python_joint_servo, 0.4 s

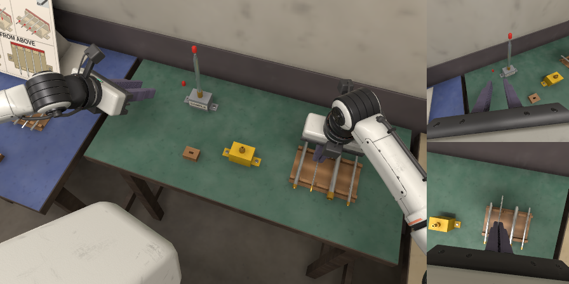R joints 105 37 -99 77 97 -85 41, 582 -234 72, 14 2 -99, -2 -100 -2, 2. L joints 129 56 -118 111 -97 51 -138, 586 215 173, 67 -22 -71, -31 -95 0, 32. Torso joints 205. Camera 174 -123 797, 45 18 -87, 31 -95 -4
right.servo_j([1.829, 0.652, -1.734, 1.350, 1.696, -1.486, 0.709])
right.gripper.move(0.002)
left.servo_j([2.250, 0.973, -2.060, 1.937, -1.696, 0.888, -2.403])
left.gripper.move(0.032)
torso.move(0.205)

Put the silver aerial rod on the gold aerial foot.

right.servo_j([1.864, 0.742, -1.707, 1.582, 1.589, -1.373, 0.830])
right.gripper.move(0.003)
